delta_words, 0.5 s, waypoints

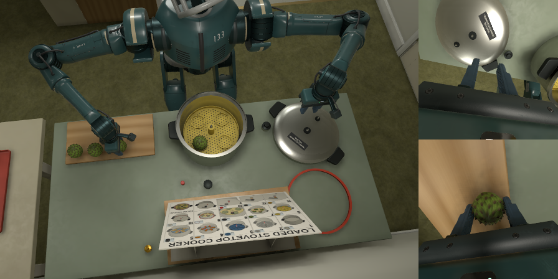R -359 1145 380, 0 100 0, 12 0 -99, 55. L 363 938 451, 0 100 0, -99 0 -13, 34. Base. Camera 1962, 1 94 34, 100 -1 0

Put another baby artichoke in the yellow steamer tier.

R right 36 up 93 away 9 ccw 3 close 10 L right 0 B500500500
